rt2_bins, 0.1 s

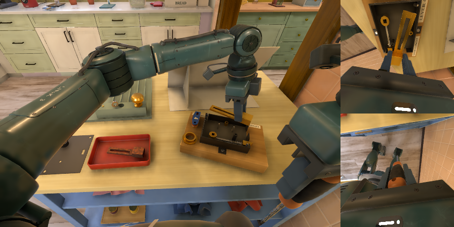R 254 -100 266, -1 0 -100, 47 -88 0, 33. L 519 -48 146, -3 -24 -97, 97 -24 3, 28. Base. Head 19 42. Camera 109 28 473, 70 25 -67, 33 -94 0

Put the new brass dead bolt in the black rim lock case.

0 128 128 128 128 128 128 255 131 122 123 127 130 143 255 128 128 128 128 128
